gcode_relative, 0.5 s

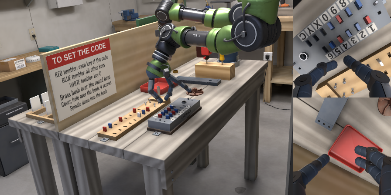R 465 -380 151, 0 0 -100, -29 96 0, 45, tips 0 -31 145, 12 30 146, -12 30 146. L 418 23 80, -8 3 -100, 88 47 -6, 53, tips 0 11 146, 12 -103 128, -12 -15 145. Base. Camera 197 1098 490, 24 -91 -34, -97 -22 -10

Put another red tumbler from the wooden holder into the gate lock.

T1 G91 G1 X0.3 Y-0.3 Z-0.3 A0.0 B0.0 C0.0 S45.0
T2 G91 G1 X48.1 Y-16.1 Z-28.6 A0.0 B0.0 C0.0 S53.1
T2 M100 (middle) 0.0 -0.2 0.9
